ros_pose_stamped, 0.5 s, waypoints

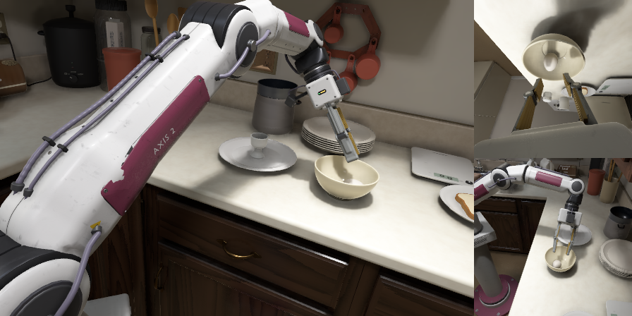R 293 -617 114, -52 -32 -79, 71 -68 -19, 50. Camera -266 -110 413, 83 -34 -44, -33 -94 9
pose: {position: {x: 0.2930, y: -0.6171, z: 0.1139}, orientation: {x: 0.858, y: 0.400, z: -0.320, w: 0.037}}
gripper: {position: 0.0501}

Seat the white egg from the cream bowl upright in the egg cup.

pose: {position: {x: 0.2719, y: -0.6303, z: 0.1057}, orientation: {x: 0.950, y: 0.236, z: -0.204, w: 0.015}}
